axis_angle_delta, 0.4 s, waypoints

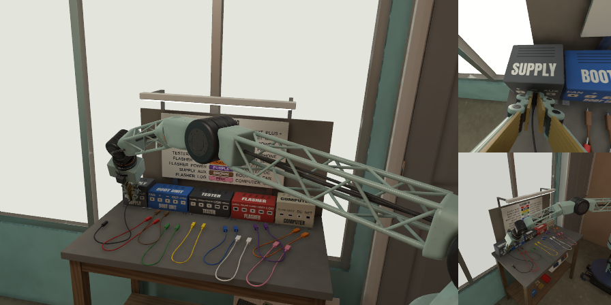R 1034 -751 70, 17 -53 -83, -98 1 -20, 11. Camera 387 553 694, 16 -95 -28, -98 -18 4

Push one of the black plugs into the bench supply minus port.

position: -0.2 -0.2 0.1; rotation: -0.96 -0.17 -0.21 1.6; gripper: 0.0
